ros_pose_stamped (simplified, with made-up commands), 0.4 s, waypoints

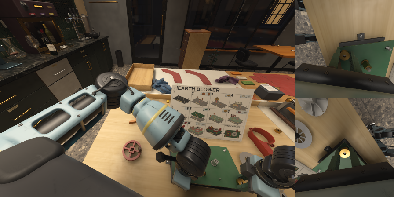R 385 -281 68, 0 0 -100, -97 23 0, 27. L 323 -47 66, 0 0 -100, 99 -11 0, 27. Base. Camera 184 30 561, 71 27 -65, 36 -93 0
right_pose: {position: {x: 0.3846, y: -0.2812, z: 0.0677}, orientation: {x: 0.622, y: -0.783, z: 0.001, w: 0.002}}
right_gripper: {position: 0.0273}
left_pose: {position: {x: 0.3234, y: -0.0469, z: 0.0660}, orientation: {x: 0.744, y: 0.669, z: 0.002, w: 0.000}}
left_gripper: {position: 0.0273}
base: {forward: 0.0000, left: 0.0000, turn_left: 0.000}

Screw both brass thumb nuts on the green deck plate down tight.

right_pose: {position: {x: 0.3848, y: -0.2812, z: 0.0689}, orientation: {x: 0.622, y: -0.783, z: 0.001, w: 0.002}}
right_gripper: {position: 0.0427}
left_pose: {position: {x: 0.3238, y: -0.0478, z: 0.0680}, orientation: {x: 0.747, y: 0.665, z: 0.002, w: 0.000}}
left_gripper: {position: 0.0423}
base: {forward: 0.0000, left: -0.0001, turn_left: 0.000}
